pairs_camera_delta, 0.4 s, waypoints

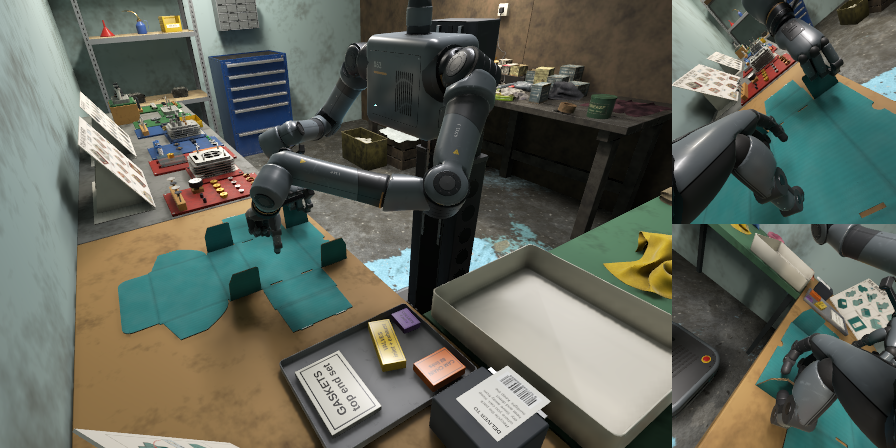R -111 -41 1174, 5 86 51, 50 42 -76, 12, tips 17 26 107, 26 65 109, 6 44 74, -13 41 66. L -168 43 977, 5 86 51, 54 41 -74, 45, tips 16 -5 121, 27 -89 123, 6 -44 75, -13 -40 67. Base. Camera 597, -5 -86 -50

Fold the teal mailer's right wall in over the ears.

R: position x=+0 y=+0 z=+0 grip=+2 thumb thumb_x=+0 thumb_y=-2 thumb_z=+1 index index_x=+0 index_y=+2 index_z=+0 middle middle_x=+0 middle_y=+0 middle_z=+1 ring ring_x=+0 ring_y=+0 ring_z=+1 | L: position x=-29 y=+41 z=+17 rotation rx=-0.4 ry=+0.5 rz=+0.1 grip=+8 thumb thumb_x=+0 thumb_y=+6 thumb_z=+2 index index_x=+0 index_y=-5 index_z=+2 middle middle_x=+0 middle_y=+0 middle_z=+0 | base forward=+0 left=+0 turn_left=+0.0
